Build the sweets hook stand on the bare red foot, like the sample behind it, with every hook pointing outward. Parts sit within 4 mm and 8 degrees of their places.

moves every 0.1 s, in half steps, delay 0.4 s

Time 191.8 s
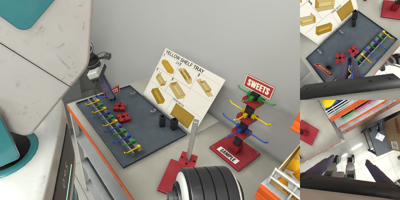C535 R516620288500600500501500400128e519569215 L458654476539592498493501400013e378582425

L583476410498556499500
L584480408500556500500
L584482408500556500500
L583484410500556500500
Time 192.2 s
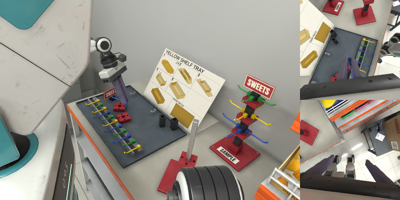C535 R516620288500600500501500400128e519569215 L477646456533592482452500412013e387582432

L582488412500556500500
L584492412500556500500
L583494410498556499500
Re500500500 L583494410499556497500e629500495
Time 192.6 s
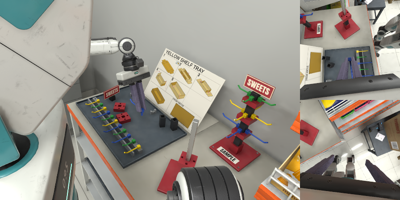C535 R516620288500600500501500400128e519569215 L496642436522593470420500440013e404583441

L582496412501556498500e634496482
L583496414501556498500e638498469
L582500413500556500500e636502455
L574504421501550498500e620502446
